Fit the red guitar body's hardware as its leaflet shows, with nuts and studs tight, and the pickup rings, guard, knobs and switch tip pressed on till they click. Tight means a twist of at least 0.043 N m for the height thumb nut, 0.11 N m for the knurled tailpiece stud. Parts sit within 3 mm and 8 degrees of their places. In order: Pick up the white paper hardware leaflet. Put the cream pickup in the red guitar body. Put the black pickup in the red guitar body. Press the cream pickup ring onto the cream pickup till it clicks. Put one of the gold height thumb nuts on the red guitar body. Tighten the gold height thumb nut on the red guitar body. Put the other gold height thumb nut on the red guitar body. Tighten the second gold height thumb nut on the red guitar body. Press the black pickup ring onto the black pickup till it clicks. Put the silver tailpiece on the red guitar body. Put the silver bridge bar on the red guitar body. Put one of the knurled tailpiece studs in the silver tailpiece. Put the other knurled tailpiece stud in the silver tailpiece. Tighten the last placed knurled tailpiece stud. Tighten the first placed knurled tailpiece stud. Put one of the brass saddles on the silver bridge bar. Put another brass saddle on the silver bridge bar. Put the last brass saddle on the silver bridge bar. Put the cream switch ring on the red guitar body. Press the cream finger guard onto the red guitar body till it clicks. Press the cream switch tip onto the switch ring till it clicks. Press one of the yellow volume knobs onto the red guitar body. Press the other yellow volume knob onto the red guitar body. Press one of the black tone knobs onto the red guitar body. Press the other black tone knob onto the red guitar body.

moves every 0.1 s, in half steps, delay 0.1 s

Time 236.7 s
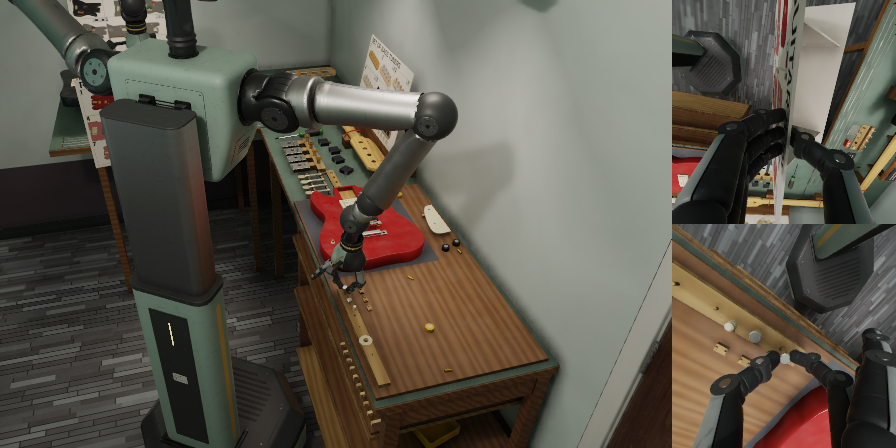C536 R512767549494600504416492554009t500487644i523590639m500513646r477590639e552629527 L351681702497600506459493591000t500509644i523494646m500494646r477494646e299601649

R502464503500496500500i500495503r500496502
R513466523500478500500
R522470545502454499500i500497501
R528478558502430499500r500496502
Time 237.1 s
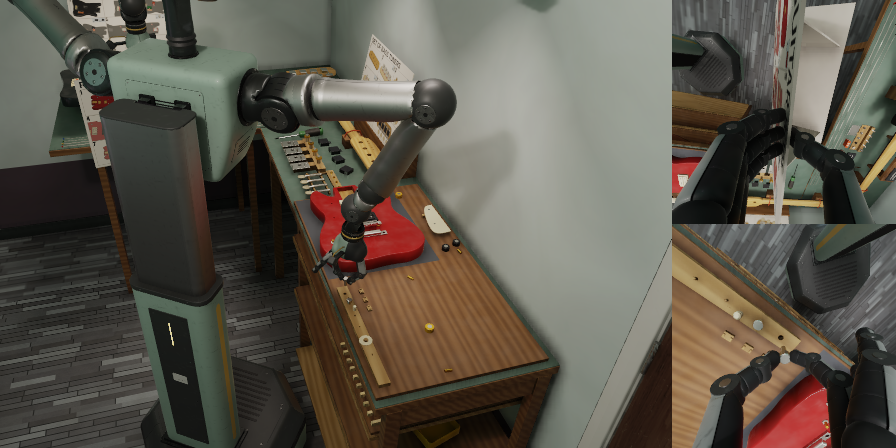C536 R513760552493600504413492548009t500487644i523585642m500513646r477585642e550621526 L351681702497600506459493591000t500509644i523494646m500494646r477494646e299601649

R530488564500414500500i500497501r500496502
R537492571499408498500i500496502r500496502
R538494576499408498500
R539494577499408498500i500497501r500497501
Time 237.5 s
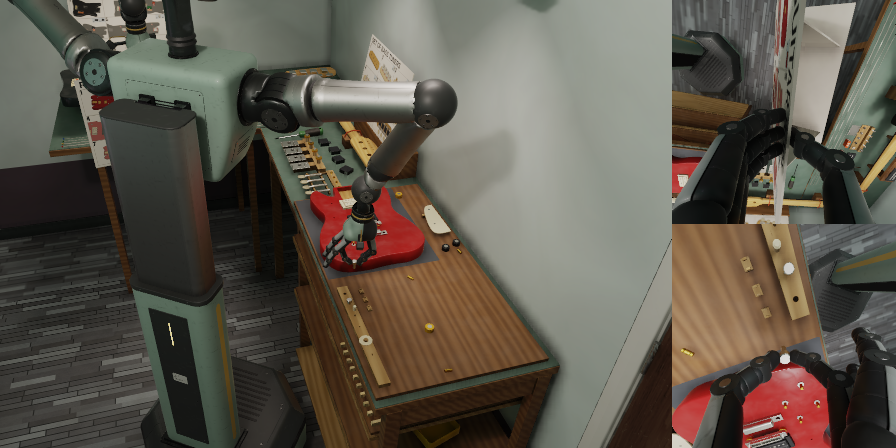C536 R519757564492600501400492498009t500487644i523581643m500513646r477582643e551624528 L351681702497600506459493591000t500509644i523494646m500494646r477494646e299601649

R539492577499406498500
R537490579499406498500
R537492579499406498500
R537492579500406500500
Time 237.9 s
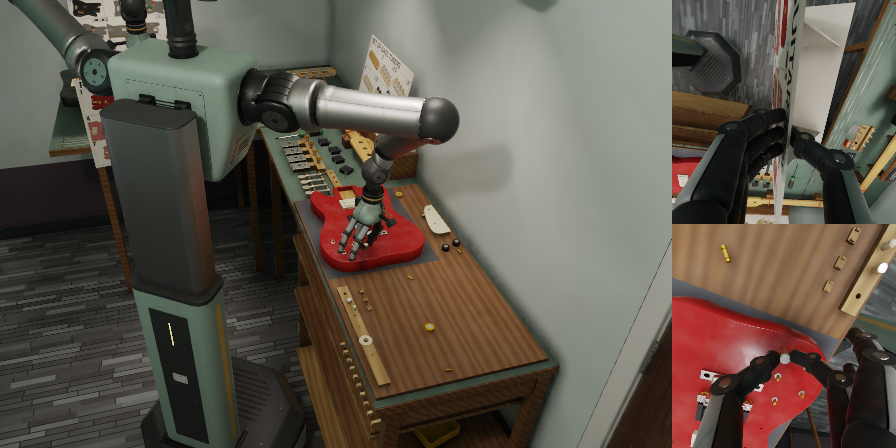C536 R528755584495600495431492428009t500487644i523578645m500513646r477578645e555637534 L351681702497600506459493591000t500509644i523494646m500494646r477494646e299601649

R537492579502406499500
R531494566501408497500
R526498557499412498500e505546547
R522506548499438498500
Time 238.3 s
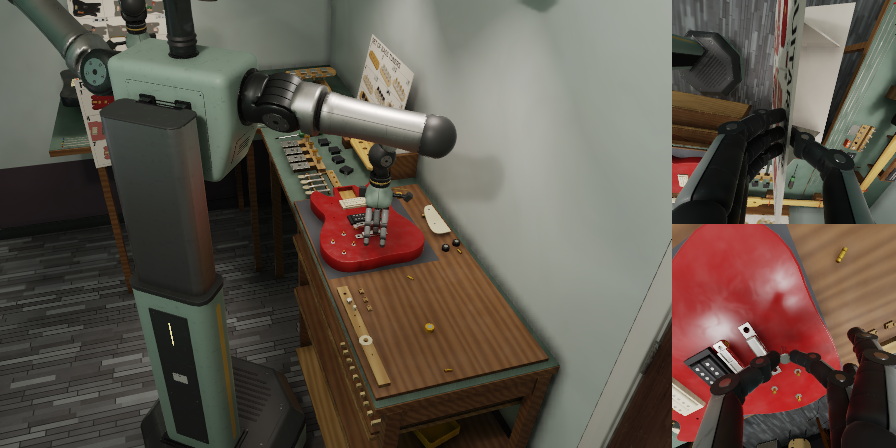C536 R535754599498600493486493401009t500487644i523578645m500513646r477578645e557650543 L351681702497600506459493591000t500509644i523494646m500494646r477494646e299601649

R519510540502466499500
R509508521500486500500
hold
hold
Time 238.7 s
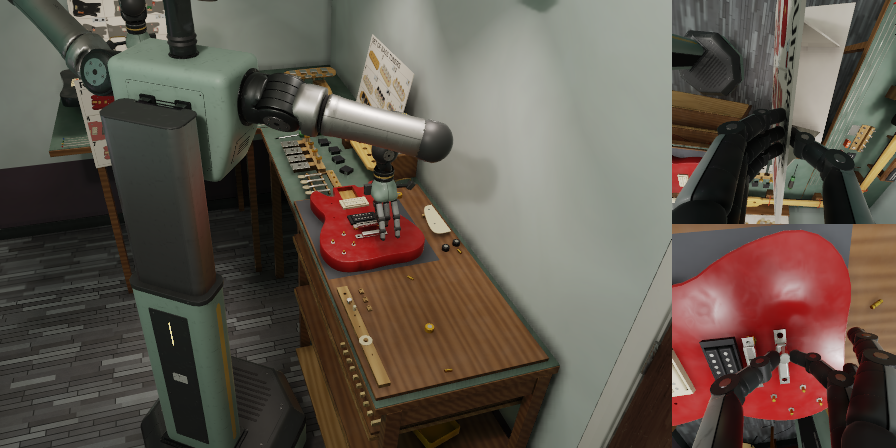C536 R540755609502600492526492404009t500487644i523578645m500513646r477578645e557656550 L351681702497600506459493591000t500509644i523494646m500494646r477494646e299601649

R499498496502500499500
hold
hold
R500500500
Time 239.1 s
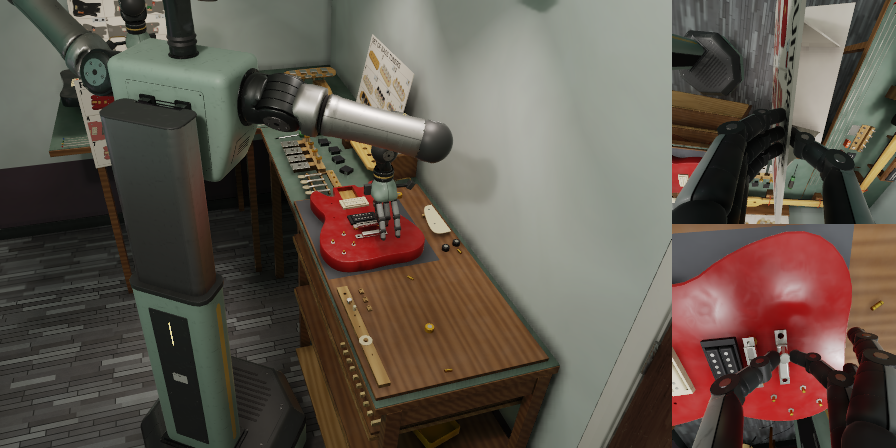C536 R540755609502600493526493404009t500487644i523578645m500513646r477578645e557656550 L351681702497600506459493591000t500509644i523494646m500494646r477494646e299601649

R504500499
R508500502
R511500502
R510500501
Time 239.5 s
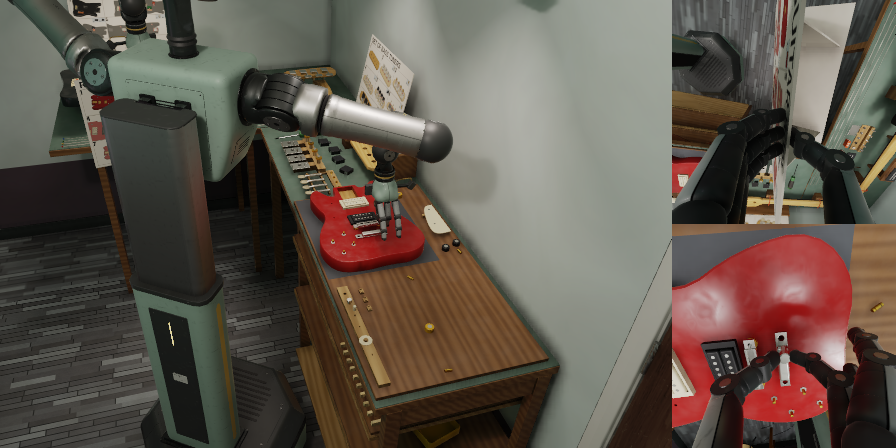C536 R541755610502600493526493404009t500487644i523578645m500513646r477578645e557656550 L351681702497600506459493591000t500509644i523494646m500494646r477494646e299601649

R510502501502500499500
R506504501
R499508498
R498510497
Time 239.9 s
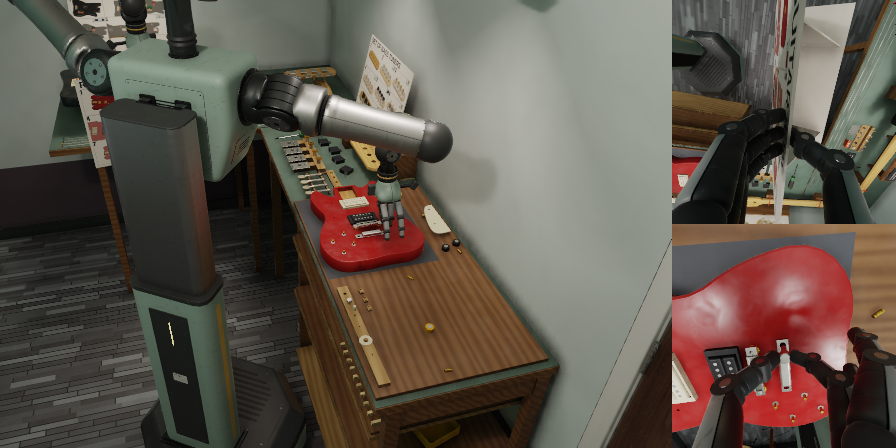C536 R543756610502600494526493404009t500487644i523578645m500513646r477578645e557656550 L351681702497600506459493591000t500509644i523494646m500494646r477494646e299601649

R498510497
R499510498
R499508498
R500504500
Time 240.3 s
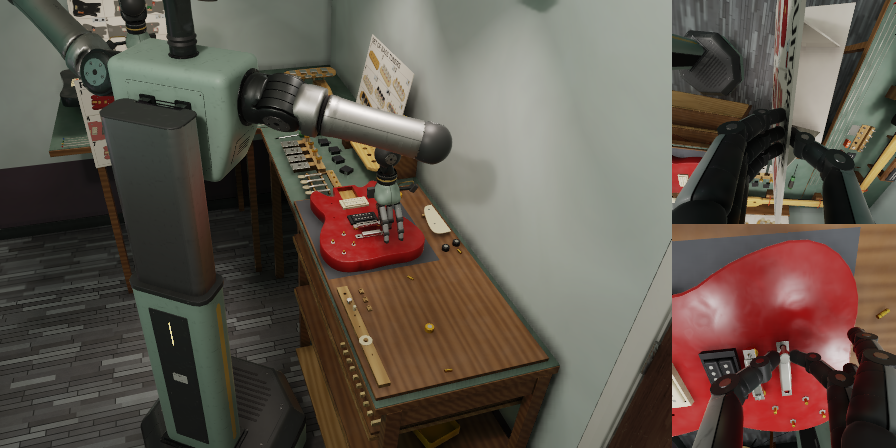C536 R543758610502600494526493404009t500487644i523578645m500513646r477578645e557657550 L351681702497600506459493591000t500509644i523494646m500494646r477494646e299601649

hold
R500498500
hold
R499502498
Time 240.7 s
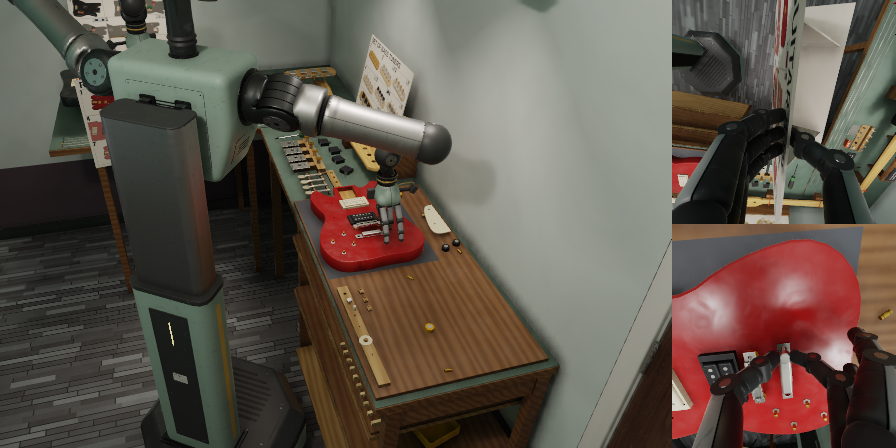C536 R543759611503600494526493404009t500487644i523578645m500513646r477578645e557658550 L351681702497600506459493591000t500509644i523494646m500494646r477494646e299601649

R499508498
R499512498
R499510498
hold
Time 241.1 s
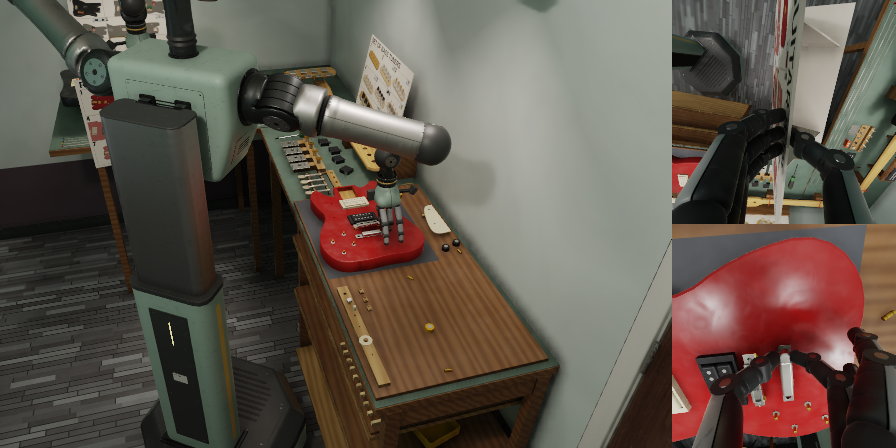C536 R543761611503600494526493404009t500487644i523578645m500513646r477578645e556658551 L351681702497600506459493591000t500509644i523494646m500494646r477494646e299601649

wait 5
R498496497
hold
hold
Rt500509497m500487495r500499500
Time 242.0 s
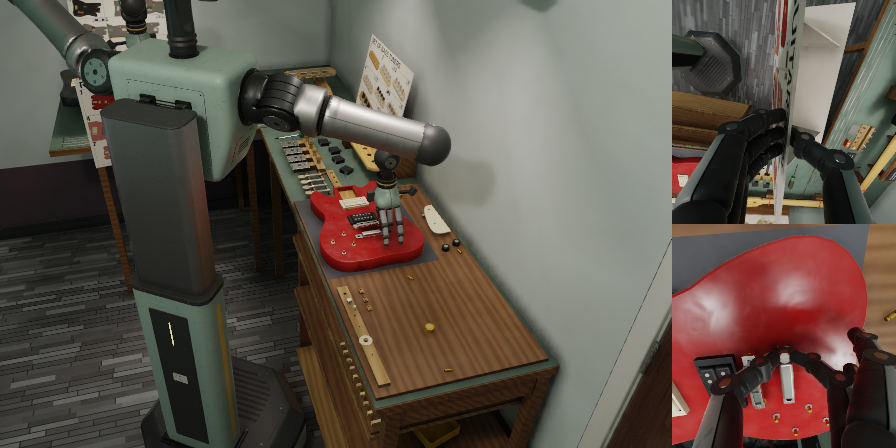C536 R543762611503600494526493404009t500487645i523578645m500513646r477578645e556659551 L351681702497600506459493591000t500509644i523494646m500494646r477494646e299601649

Rt500503499m500496499r500499500
Rt500499500m500501500r500501500
Rr500501500
Rt500499499m500501499
hold
Rt500497500m500503500
Rt500497500
hold
Rt500497500i500511494r500511494
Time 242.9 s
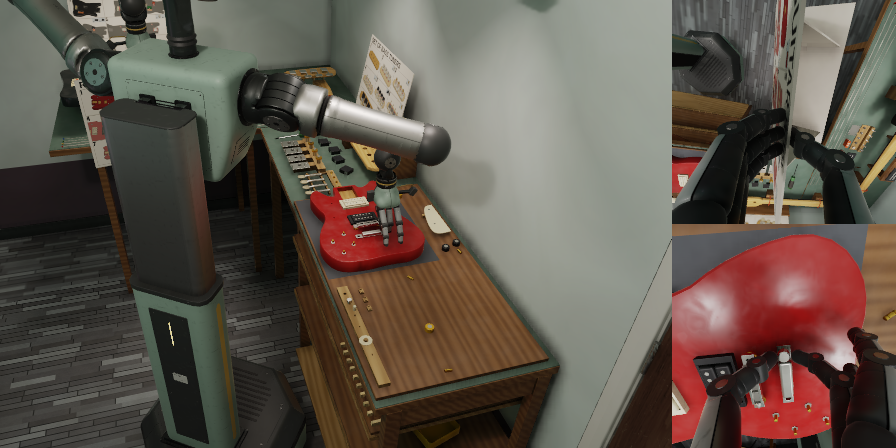C536 R543762611503600494526493404017t500482645i523578645m500517646r477579645e556659551 L351681702497600506459493591000t500509644i523494646m500494646r477494646e299601649

Rt500498500i500517491r500514492
R499492498r500514492
R499482498i500512492r500513491
R501470497i500509493m500501501r500510492
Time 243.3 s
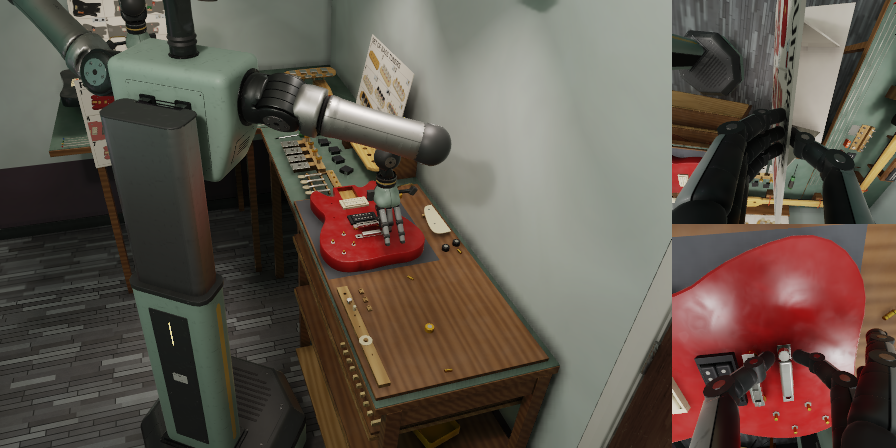C536 R543761611503600494526493404020t500480645i523593637m500517646r477591638e556658551 L351681702497600506459493591000t500509644i523494646m500494646r477494646e299601649

R496468486500502500500i500507494r500507494
R478480448500510500500
R460494406500520500500i500502498
R452504383498524501500i500504497r500501499
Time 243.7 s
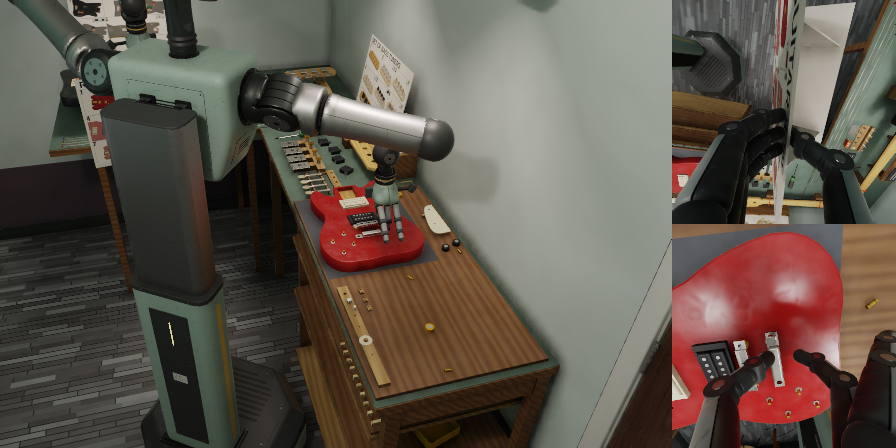C536 R540756604502600493521493402021t500480645i523600632m500519647r477601630e557653547 L351681703497600506459493591000t500509644i523494646m500494646r477494646e299601649

R449508378498526501500r500501499
R447510379501526502500i500502498
R449510382501524502500
R449508382501526502500
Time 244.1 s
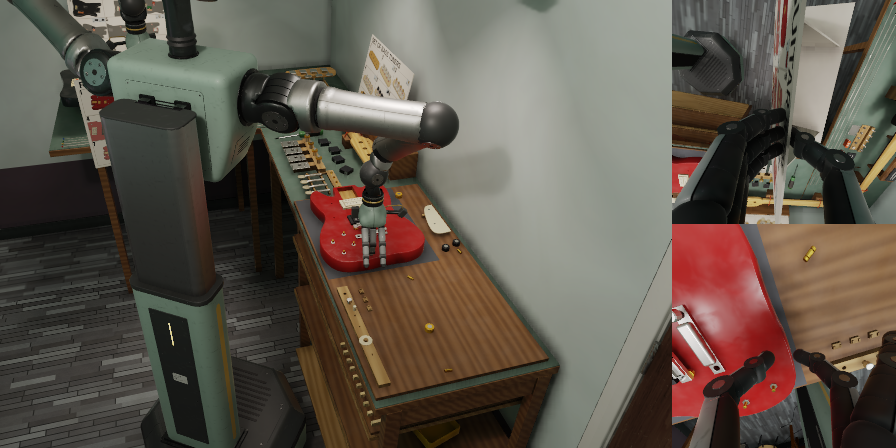C536 R529758577501600493502493400021t500480645i523603629m500519647r477602629e555638534 L351681702497600506459493591000t500509644i523494646m500494646r477494646e299601649

R449508382501526502500e482440473
R448510381499526503500e484454479 Lm500515492
R450512387501526502500e488466486
R463518410501520502500
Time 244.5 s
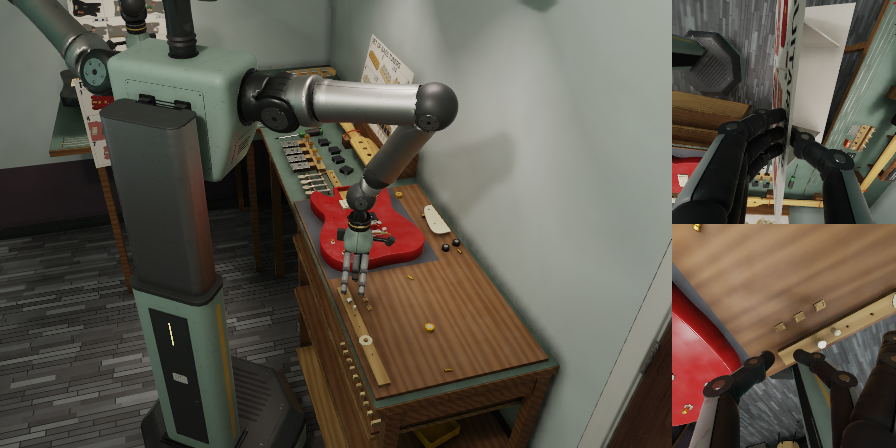C536 R520760555499600492485492401021t500480645i523603629m500519647r477603629e552625529 L351681702497600506459493591000t500509644i523494646m500494646r477494646e299601649

R476520437500514500500
R486514468
hold
R499500498
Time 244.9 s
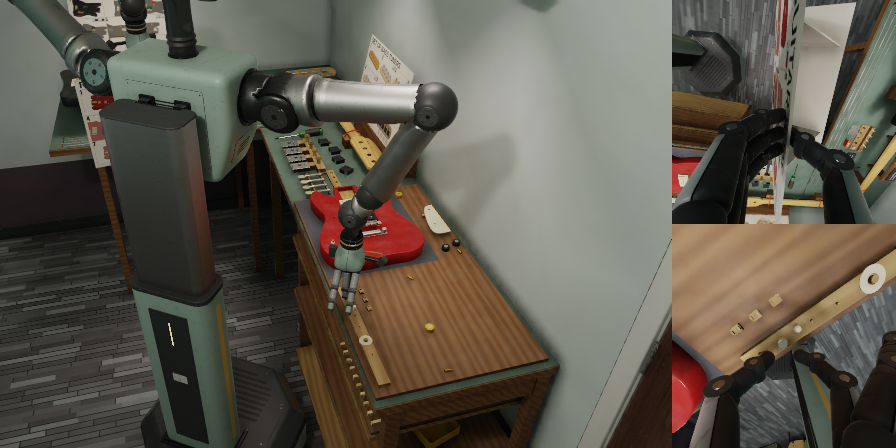C536 R514763540499600492474492404021t500480645i523603629m500519647r477603629e551625528 L351681702497600506459493591000t500509644i523494646m500494646r477494646e299601649

hold
hold
R504504495
R507508493
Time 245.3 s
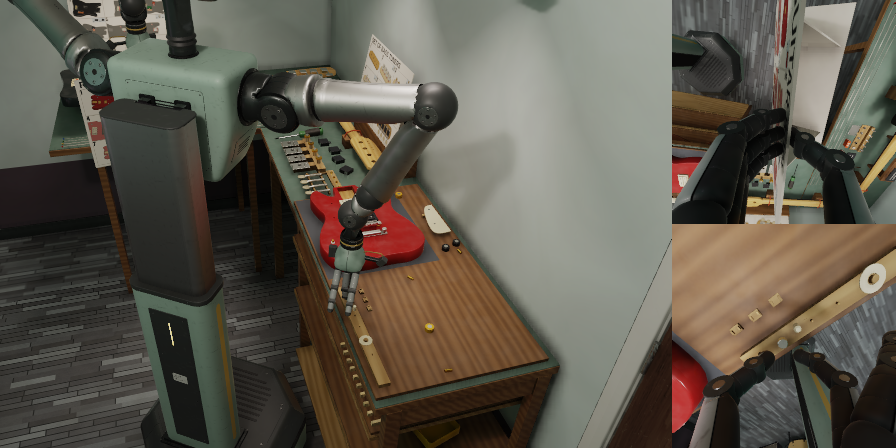C536 R514763540498600493474492404021t500480645i523603629m500519647r477603629e551625528 L351681702497600506459493591000t500509644i523494646m500494646r477494646e299601649

R504512495
R501516497
R499520498
R499522498
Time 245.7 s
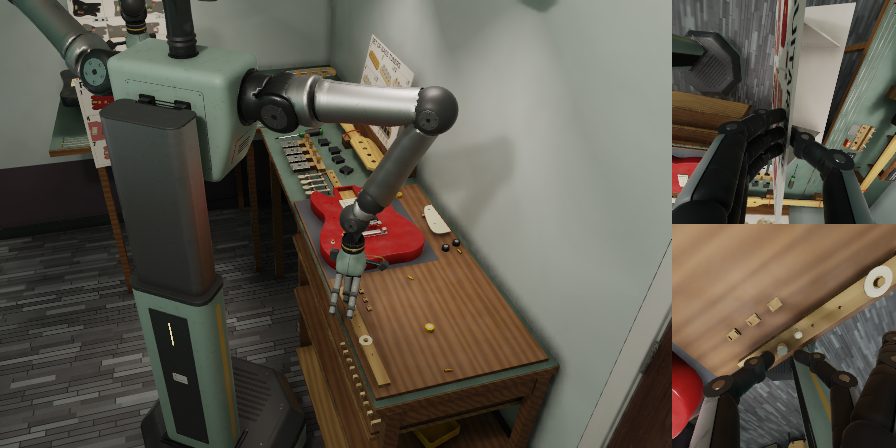C536 R515766540498600493474492404021t500480645i523603629m500519647r477603629e552627528 L351681702497600506459493591000t500509644i523494646m500494646r477494646e299601649

R499518498
R499512498
R499506498
R499502498
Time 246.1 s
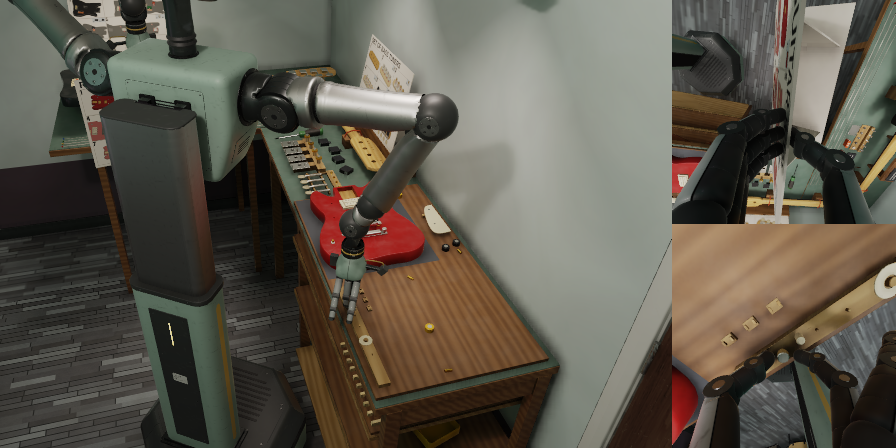C536 R515770540498600492474492404021t500480645i523603629m500519647r477603629e553631529 L351681702497600506459493591000t500509644i523494646m500494646r477494646e299601649

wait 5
R499502498t500499500
hold
hold
Rt500501501m500497500
R499500498t500504501m500494500
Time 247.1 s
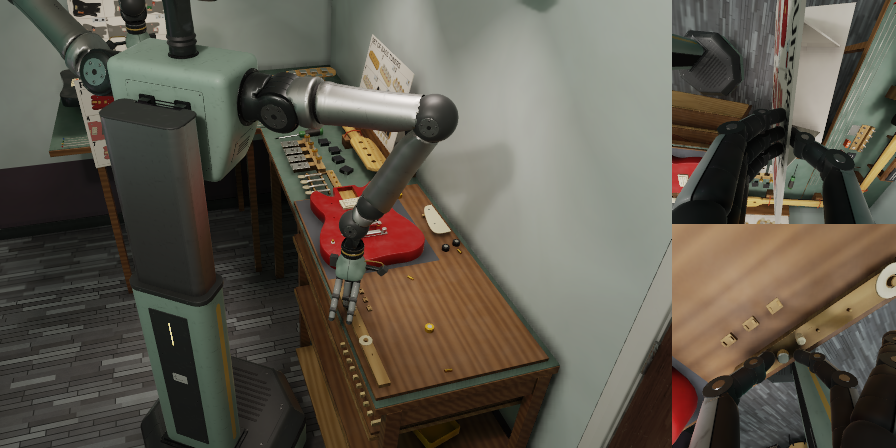C536 R515770540499600493474493404021t500480644i523603629m500518647r477603629e553631529 L351681702497600506459493591000t500509644i523494646m500494646r477494646e299601649

hold
Rt500505500m500494500
Rt500506500m500494500
Rt500502499m500497499
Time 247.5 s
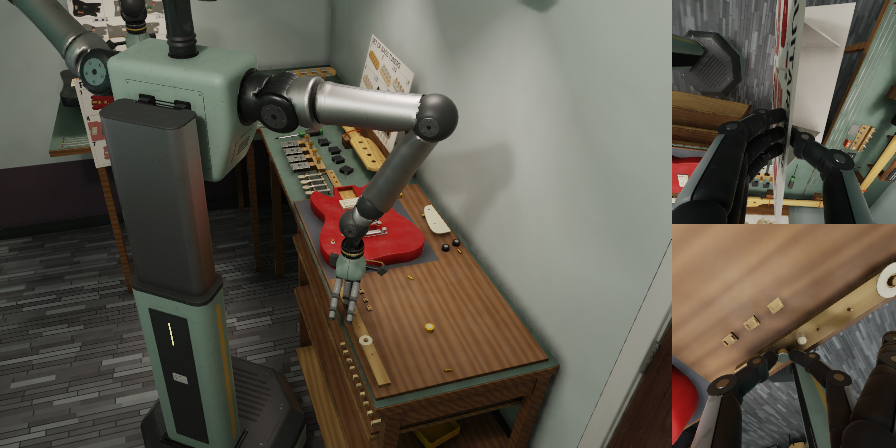C536 R515770540499600493474493404012t500484645i523603629m500513648r477603629e553631529 L351681702497600506459493591000t500509644i523494646m500494646r477494646e299601649

Rt500506497i500497503m500489495r500497503
Rt500510495i500494505m500482491r500494505
R501500497t500513494i500494505m500480490r500494505
R501494497i500494505r500494505
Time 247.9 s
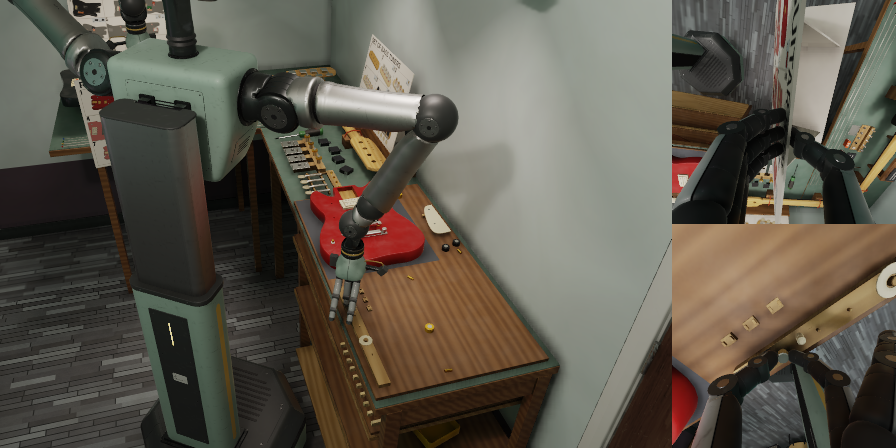C536 R515770540499600493474492404009t500485645i523599632m500511647r477599632e553631529 L351681702497600506459493591000t500509644i523494646m500494646r477494646e299601649

R499484498t500509497i500494505m500486494r500494505
R499476498t500505498i500494505m500491496r500493505
R499470498i500495504r500493505
R499466498
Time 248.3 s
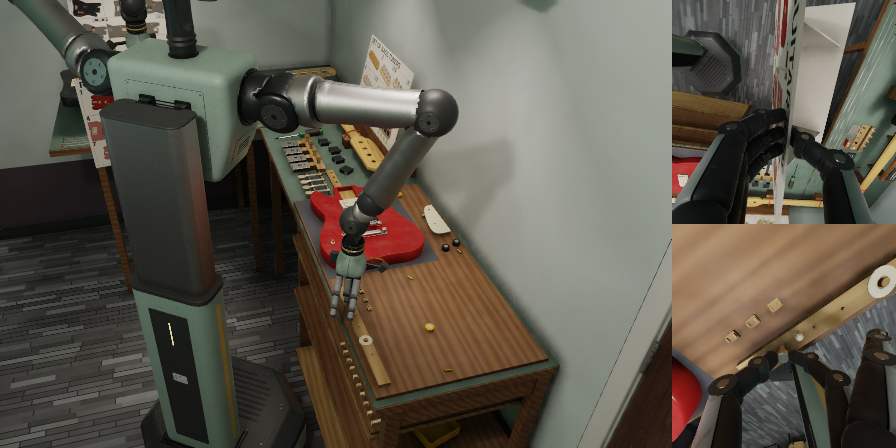C536 R515767540499600493474492404010t500485645i523592638m500512647r477591638e552628529 L351681702497600506459493591000t500509644i523494646m500494646r477494646e299601649

R503464508501496502500t500506498r500496503
R513458549501486502500
R524458592500476500500r500500499
R526464619499470498500m500490496r500502498
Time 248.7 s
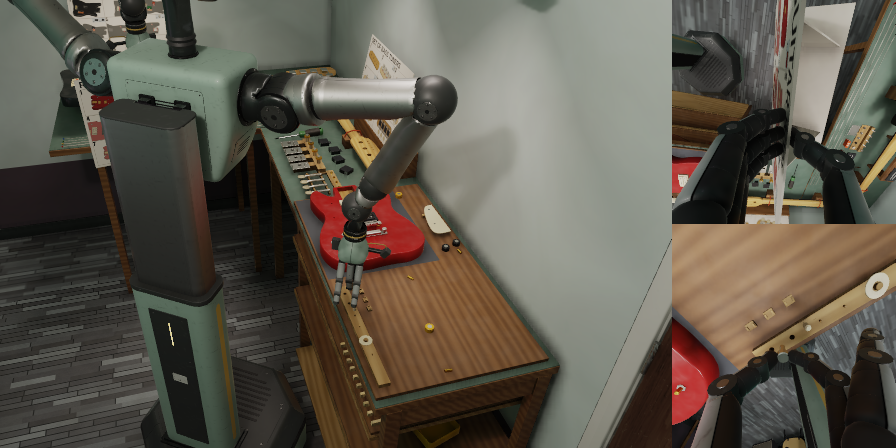C536 R517758547498600493481493402010t500485645i523589640m500512646r477588641e550621528 L351681702497600506459493591000t500509644i523494646m500494646r477494646e299601649

R519476628499468498500
R513486633500468500500t500508497m500488495
R507492632500470500500t500509497i500500499m500486495r500504497
R504494634501468497500t500510496m500485493
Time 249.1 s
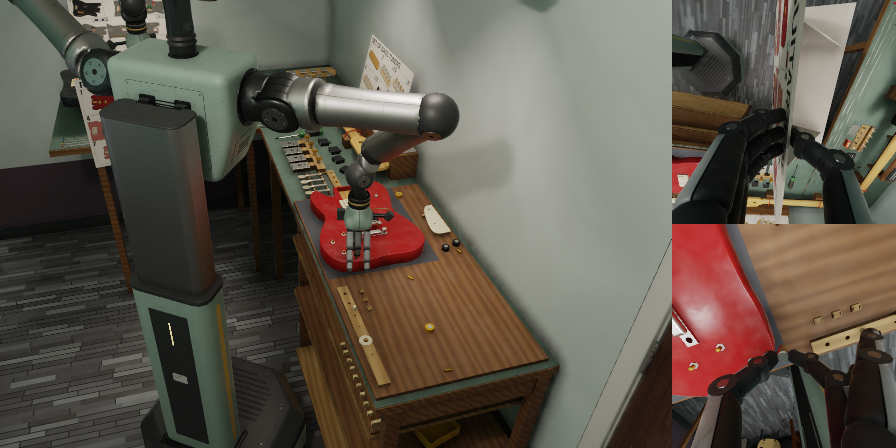C536 R520754576499600493504493400009t500485645i523589640m500511646r477585643e554632532 L351681702497600506459493591000t500509644i523494646m500494646r477494646e299601649

R501496626501470497500t500511495m500483492
R500506605499476498500t500513495i500502498m500481491r500504497e503600582
R499514575499484498500e500564569
R500510536501490497500t500510496m500484493
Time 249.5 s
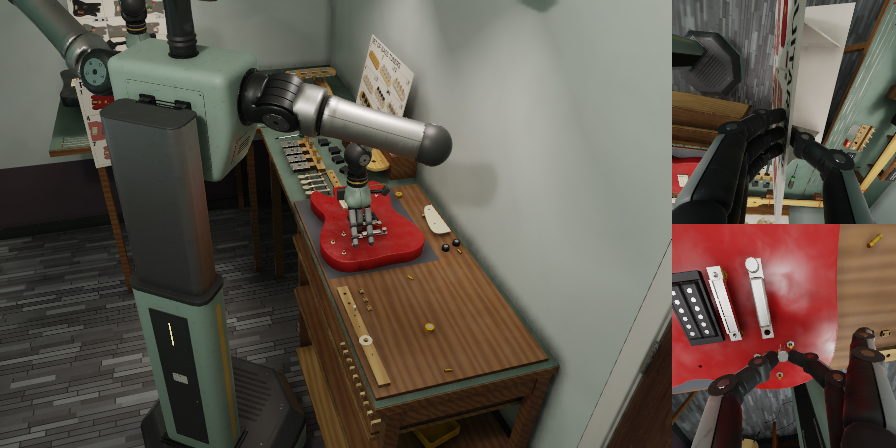C536 R520754601501600493523493403008t500485644i523584643m500511646r477584643e556657547 L351681702497600506459493591000t500509644i523494646m500494646r477494646e299601649

R499502506t500506498m500490496
Rt500505499m500492497
Ri500506496r500506496
Rt500506498
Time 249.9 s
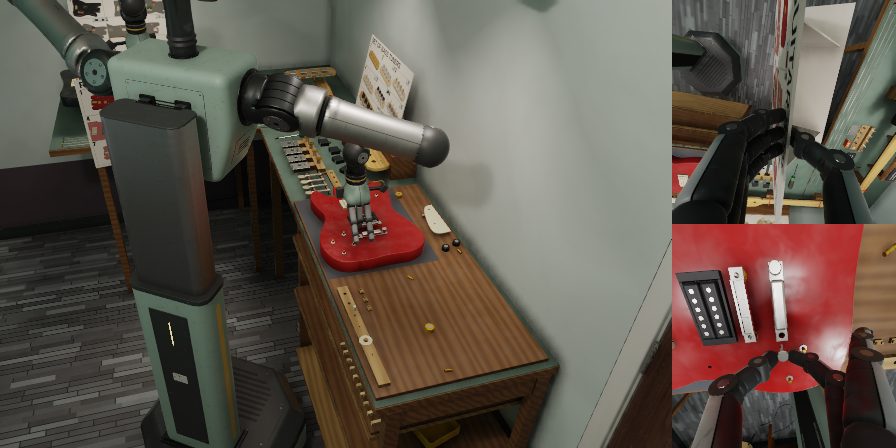C536 R520755604502600493526493404009t500485645i523584643m500511646r477584643e556661552 L350681702497600506459493591000t500509644i523494646m500494646r477494646e298601649

hold
R502502499
R506502498503500498500
R511502498504500495500
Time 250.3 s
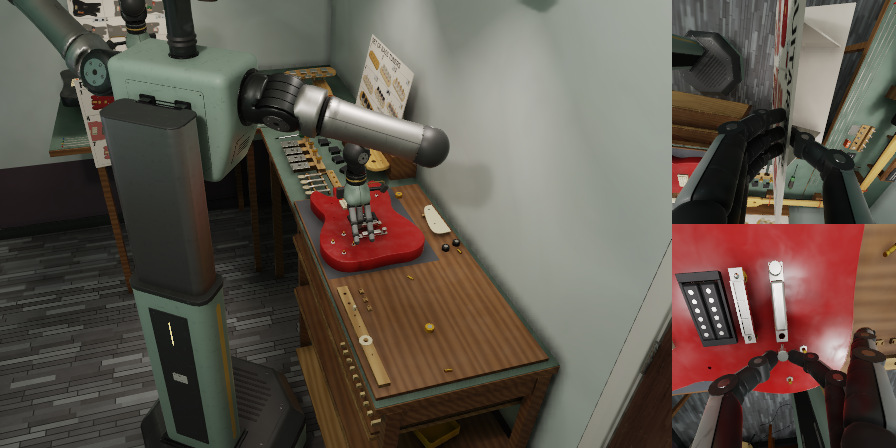C536 R520755604503600493526493404009t500485645i523585642m500511647r477585642e556661552 L351681702497600506459493591000t500509644i523494646m500494646r477494646e299601649

R511502498504500495500
R506504498505500497500
R502508499
R501510497
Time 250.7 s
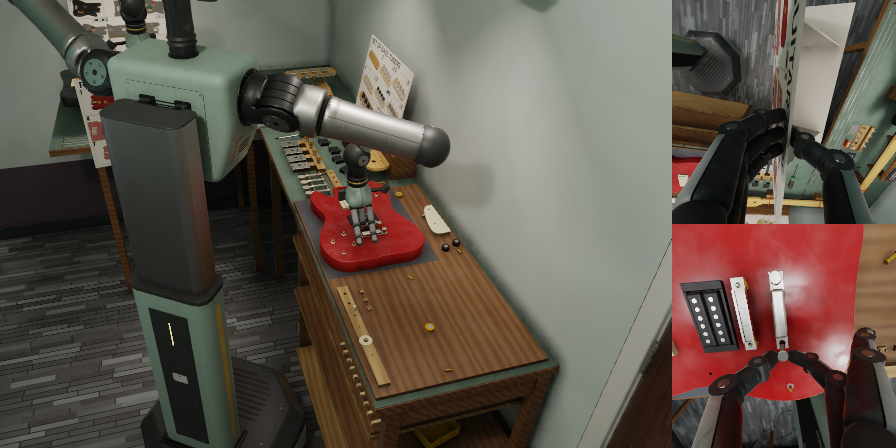C536 R522756605505600496526495404009t500485645i523585642m500511647r477585642e556660551 L351681702497600506459493591000t500509644i523494646m500494646r477494646e299601649

R498510497
R498510497
R499508498
R500506500
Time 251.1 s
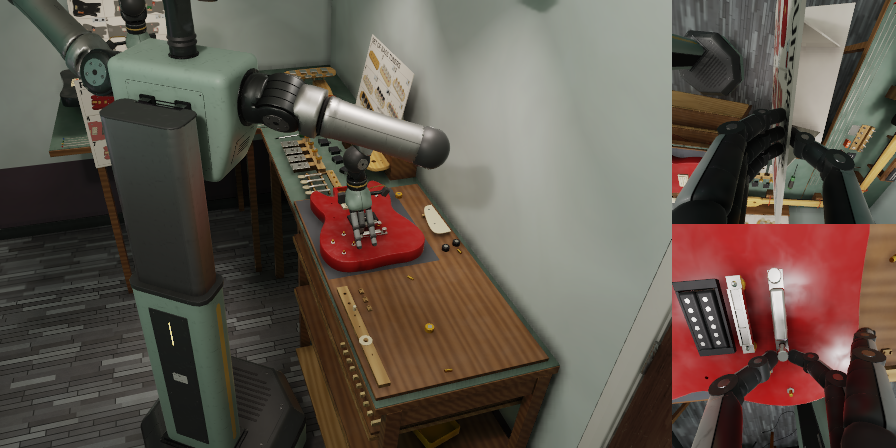C536 R522759604506600496526495404009t500485645i523585642m500511647r477585642e556660550 L351681702497600506459493591000t500509644i523494646m500494646r477494646e299601649

hold
hold
hold
R501502497
R501506497
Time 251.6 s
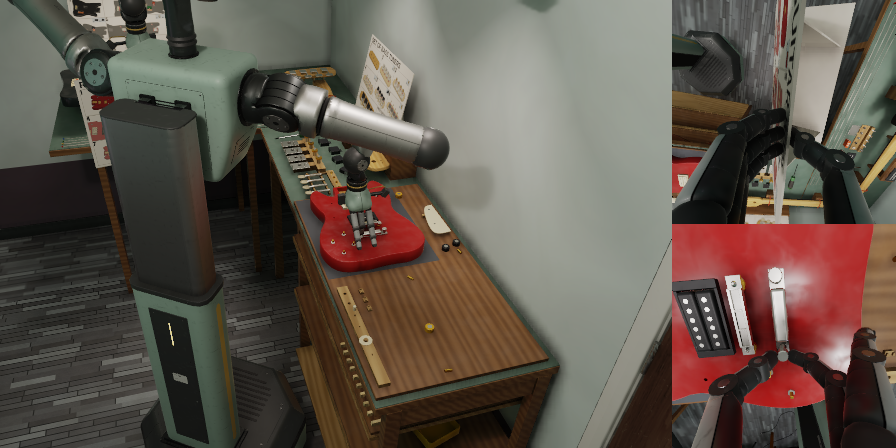C536 R522760605506600496526495404009t500485645i523585642m500511647r477585642e556661551 L351681702497600506459493591000t500509644i523494646m500494646r477494646e299601649

R499510498
R499510498
R499506498
hold
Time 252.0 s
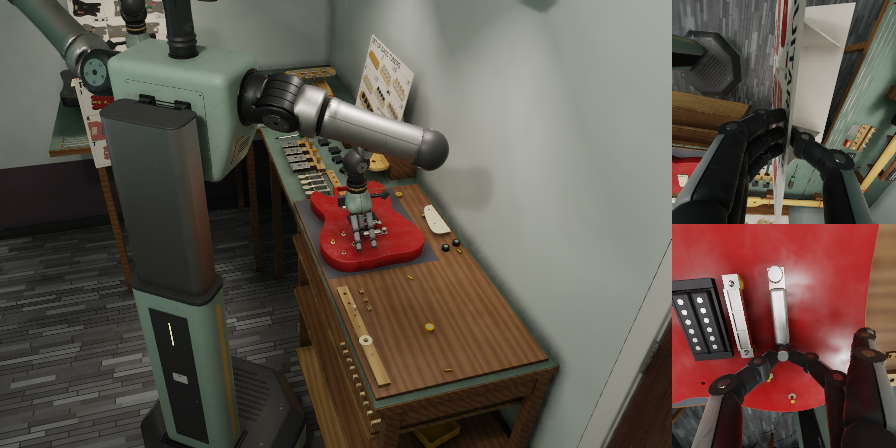C536 R522762605506600496526495404009t500485645i523585642m500511646r477585642e556662551 L351681702497600506459493591000t500509644i523494646m500494646r477494646e299601649

hold
R501498497m500492497
Rt500502499i500502499m500496499r500502499
Rt500499500i500501500m500501500r500501500
hold
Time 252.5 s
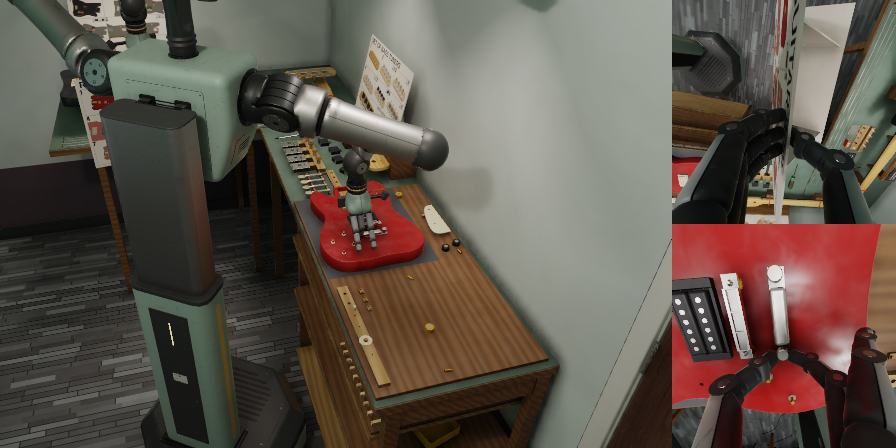C536 R522762605506600496526495404009t500485645i523585642m500511647r477585642e555662551 L351681702497600506459493591000t500509644i523494646m500494646r477494646e299601649

Rt500499500m500501500
Rt500499500i500499500m500501500r500499500
Rt500498500i500501499m500503500r500501499
Rt500495500i500504498m500505500r500504498
Rt500496500i500510493m500505500r500510493
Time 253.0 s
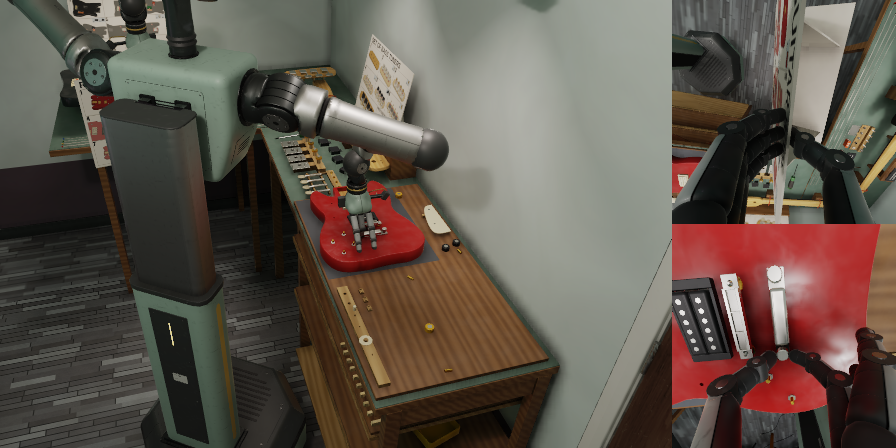C536 R522762604506600496526495404015t500482645i523586642m500514647r477586642e555662551 L351681702497600506459493591000t500509644i523494646m500494646r477494646e299601649

Rt500498500i500512491r500512491
Ri500510492r500510492
R499494498i500508493r500508493
R499488498i500505496r500505496
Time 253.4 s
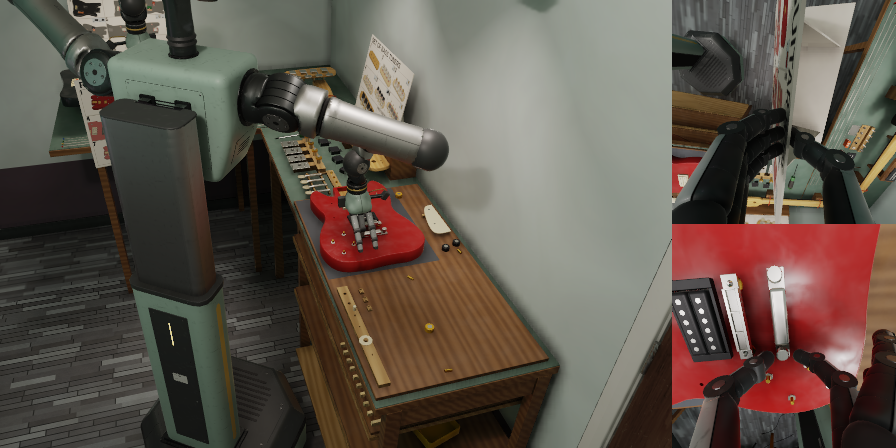C536 R522762604506600496526495404021t500480645i523597634m500518647r477597634e556662551 L351681702497600506459493591000t500509644i523494646m500494646r477494646e299601649

R501476497i500504497r500504497
R501468497
R500474500
R499488498
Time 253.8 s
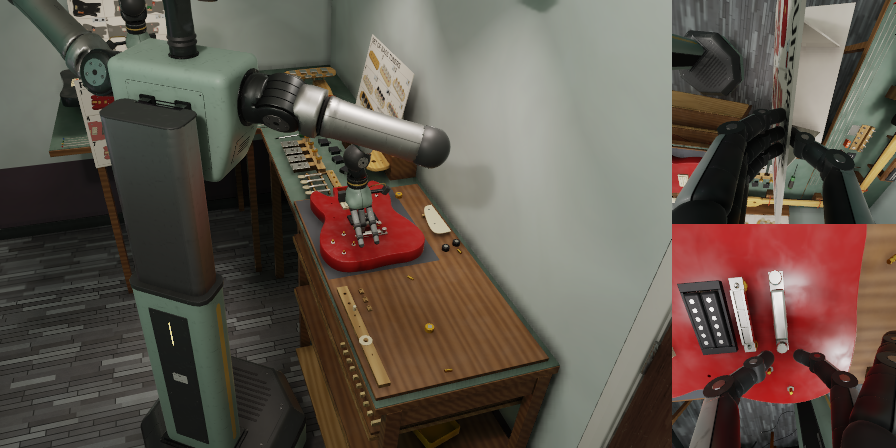C536 R522757605506600497526495404022t500480645i523603629m500519647r477603629e556660550 L351681702497600506459493591000t500509644i523494646m500494646r477494646e299601649

hold
hold
R502500496502472506500t500502500m500499500
R503502498505442511500t500505500m500495500
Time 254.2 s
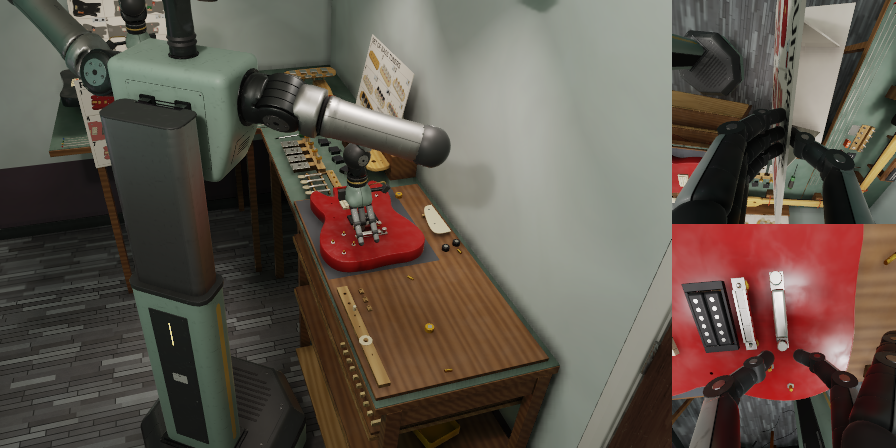C536 R522756605505600497528495404022t500480645i523603629m500519647r477603629e556659550 L351681702497600506459493591000t500509644i523494646m500494646r477494646e299601649

R505502497504430509500t500506500m500494500
R505502497502430503500t500506500m500494500
R503502498501430502500t500506500m500494500
R502500499500434500500t500506500m500494500
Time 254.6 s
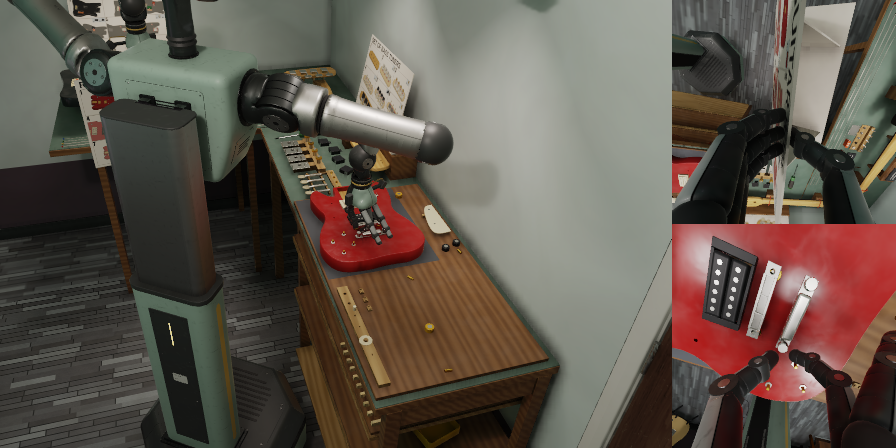C536 R523757604500600500572500430010t500485645i523603629m500513647r477603629e556655546 L351681702497600506459493591000t500509644i523494646m500494646r477494646e299601649

R500500500500460500500t500506500m500494500
R500500500500486500500t500506500m500494500
Rt500502499m500497499
Rt500502499i500499501m500496498r500499501
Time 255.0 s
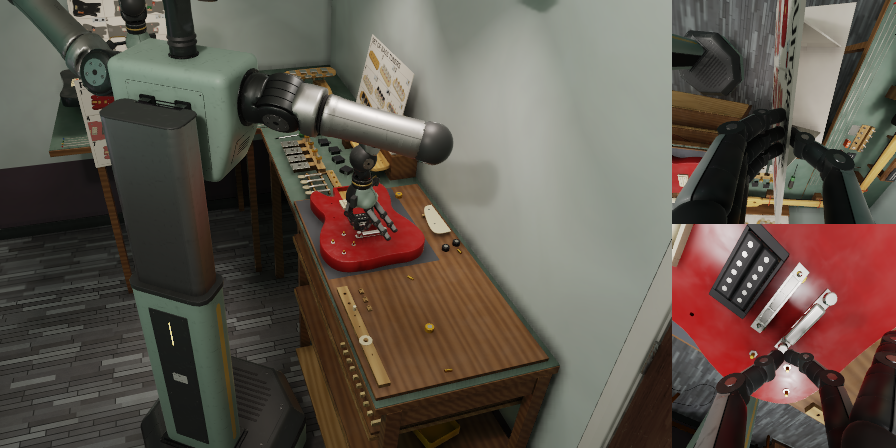C536 R523757605500600500587500450000t500491645i523603629m500507648r477603629e556655546 L351681702497600506459493591000t500509644i523494646m500494646r477494646e299601649

Rt500503499i500498502r500498502
R499502498
R501506497
R501510497i500499501r500499501
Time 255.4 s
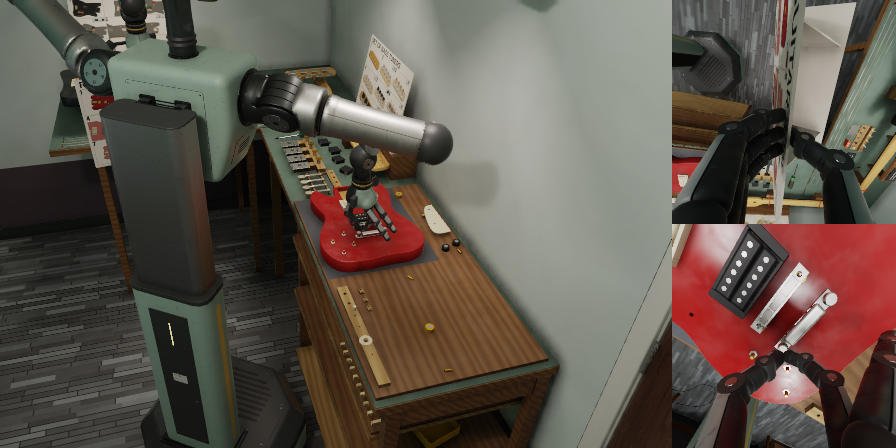C536 R523757605500600500587500450000t500492645i523601630m500506647r477601630e556655546 L351681702497600506459493591000t500509644i523494646m500494646r477494646e299601649

R501512497500508500500
R499508498500548500500m500496499
R499504498500590500500
R499504498500610500500
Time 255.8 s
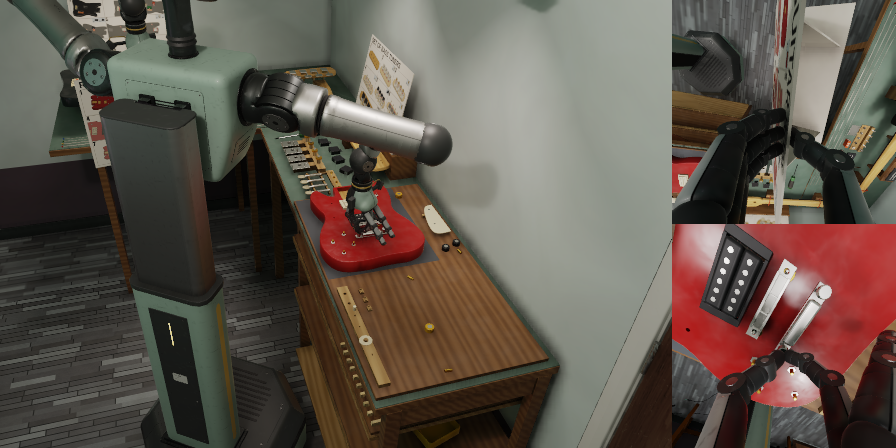C536 R523759605500600500578500438000t500492645i523600631m500507647r477600631e556656547 L350681702497600506459493591000t500509644i523494646m500494646r477494646e299601649

R501504497501616502500
R499504498503614501500
R499504498500614500500
R499504498500618500500
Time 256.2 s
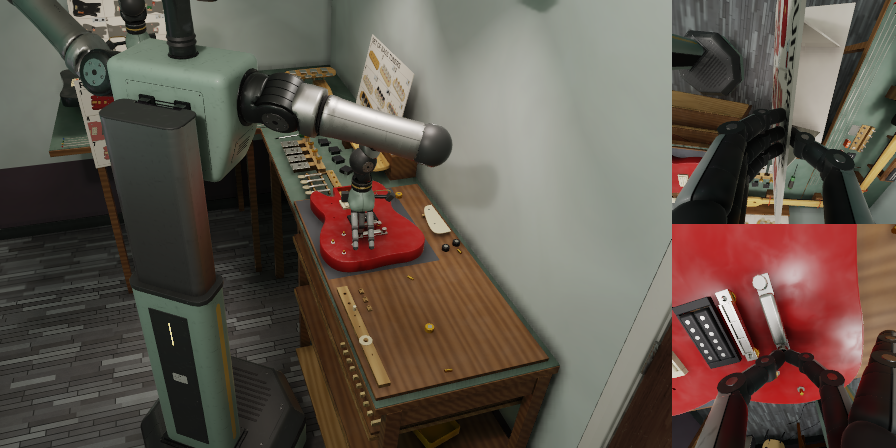C536 R523759605500600500497500400000t500493645i523600631m500507647r477600631e556656546 L350681702497600506459493591000t500509644i523494646m500494646r477494646e299601649

R499504498500618500500
R499504498500614500500
R499504498500616500500
R500504500501616502500
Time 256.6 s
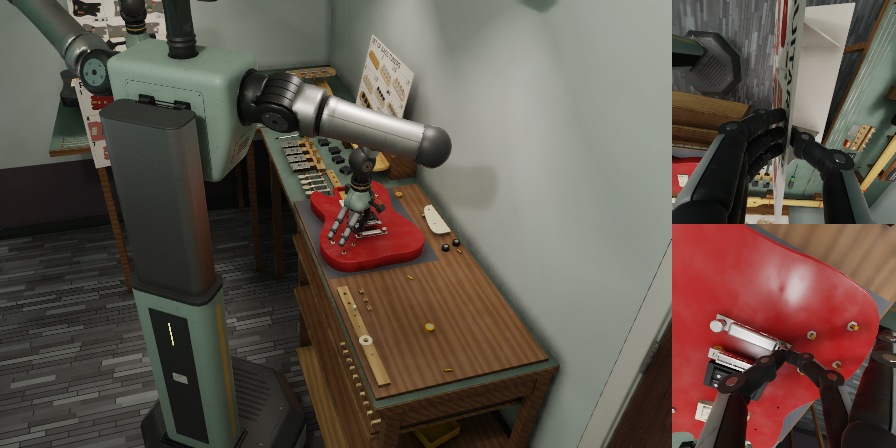C536 R523759605500600500429500430000t500492645i523600631m500507647r477600631e556657546 L350681702497600506459493591000t500509644i523494646m500494646r477494646e299601649

R500504500501614502500e501500504
R500504500500616500500
R500504500500614500500
R502504499500616500500
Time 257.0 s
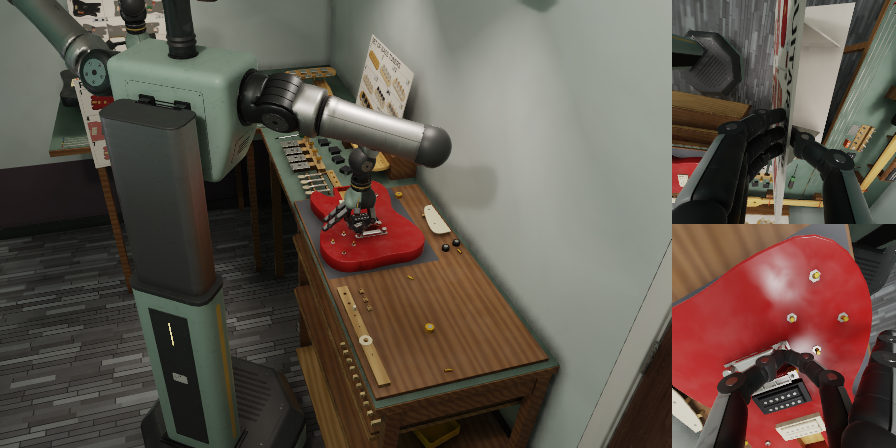C536 R523759605500600500402500518000t500492645i523600631m500507647r477600631e556658547 L350681702497600506459493591000t500509644i523494646m500494646r477494646e299601649

R502504499501616502500
R502504499503614501500
R502504499500614500500
R502504499500618500500
